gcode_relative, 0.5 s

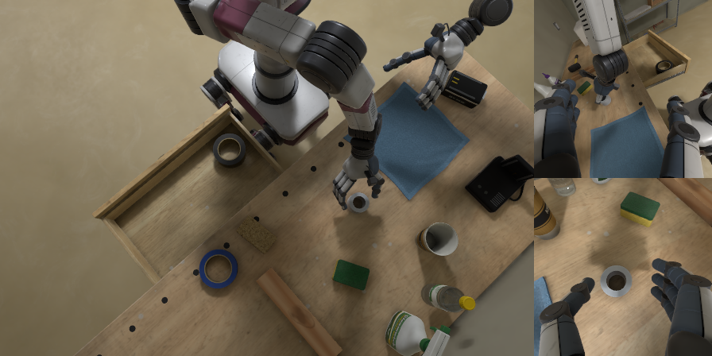R 597 -189 238, 54 -40 -74, -50 -86 9, 84, tips 0 -52 145, 23 49 147, 0 50 147, -23 50 147. L 462 48 435, -5 -89 -46, -87 26 -42, 126, tips 0 76 145, 23 -74 147, 0 -74 147, -23 -74 147. Camera 554 -487 1306, -16 13 -98, 66 75 -1

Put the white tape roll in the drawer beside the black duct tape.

T1 G91 G1 X12.9 Y2.4 Z-37.6 A0.0 B0.0 C-2.7 S61.5
T1 M100 (thumb) 0.0 13.1 0.1
T1 M100 (index) 0.0 -11.4 0.0
T1 M100 (middle) 0.0 -11.4 0.0
T1 M100 (ring) 0.0 -11.9 0.0
